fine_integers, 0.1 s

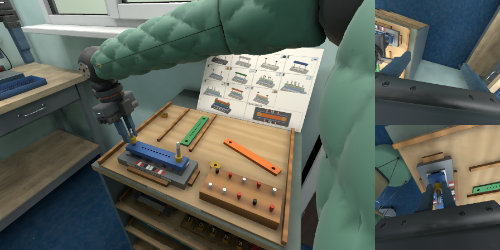R 654 161 94, -2 -22 -98, 100 -9 0, 19. L 589 404 324, 0 0 -100, 0 100 0, 110. Base. Camera 309 -170 431, 76 32 -56, 37 -93 -3
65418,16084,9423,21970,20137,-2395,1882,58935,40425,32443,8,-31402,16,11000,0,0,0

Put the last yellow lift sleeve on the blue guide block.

65444,16081,8257,21973,20142,-2376,987,58965,40450,32406,8,-31400,36,11000,0,-2,0
